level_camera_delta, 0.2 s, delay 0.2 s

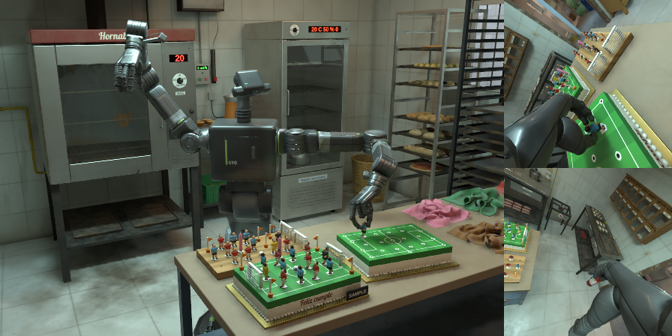R -415 165 1683, 0 100 0, -12 0 -99, 96, tips 15 -12 123, 21 106 124, 4 106 125, -13 107 122, -28 104 102. L 386 642 1563, 11 95 -28, 95 -1 32, 20, tips 15 -29 124, 24 -64 125, 7 -64 126, -10 -42 58, -22 -41 52. Base. Camera 756, 0 26 96, 100 1 0

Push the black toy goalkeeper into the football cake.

R500500500 L494472501500502500506t500503500i500497500m500497500r500501506l501502505 B500500500
